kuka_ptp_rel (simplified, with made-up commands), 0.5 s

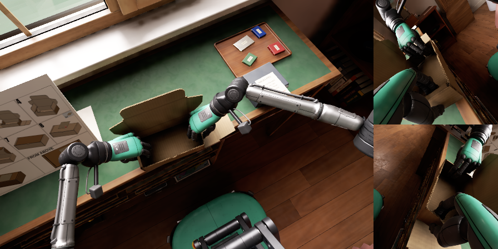R joints 42 35 -59 83 84 -60 -51, 438 -74 807, -11 2 -99, 16 99 1, 0, tips 17 45 121, 21 57 122, 8 56 119, -9 28 83, -27 57 110. L joints 34 30 -36 72 84 -76 -82, 471 139 810, 1 -11 -99, 7 99 -11, 10, tips 15 -34 124, 22 -58 124, 6 -59 123, -10 -44 56, -22 -42 51. Torso joints 326. Base. Camera 256 43 1476, 34 -12 -93, -45 -89 -5

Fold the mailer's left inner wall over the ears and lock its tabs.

R: PTP_REL {A1 0.08, A2 -0.16, A3 -0.01, A4 -0.26, A5 0.03, A6 -0.06, A7 -0.08}
R: GRIP(0.4)
L: PTP_REL {A1 1.25, A2 -0.49, A3 -2.79, A4 0.34, A5 -4.70, A6 0.66, A7 3.39}
L: GRIP(0.0)
L: SET_thumb({thumb_x -4.5, thumb_y 34.3, thumb_z 17.7})
L: SET_index({index_x 1.1, index_y -11.6, index_z 5.1})
L: SET_middle({middle_x 0.4, middle_y -10.9, middle_z 6.1})
L: SET_ring({ring_x 0.7, ring_y -1.5, ring_z 0.7})
